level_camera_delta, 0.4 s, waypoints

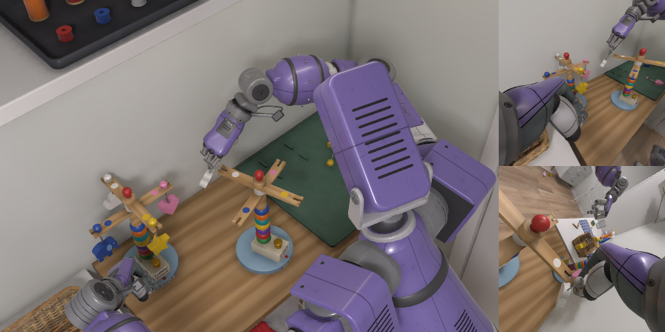R -148 1053 1024, -35 91 21, -51 0 -86, 7, tips 15 30 124, 16 61 125, 6 44 67, -10 42 60. L -268 1076 684, 47 87 17, 35 0 -94, 0, tips 21 -44 81, 18 -47 124, 6 -44 74, -10 -40 66. Base. Camera 1344, -4 72 69, 100 6 0

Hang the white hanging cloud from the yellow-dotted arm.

R503501498500500500493t500505499i501495499m500500500r500500500 L500500500t500500500i500499500m500500500r500500500 B500500500
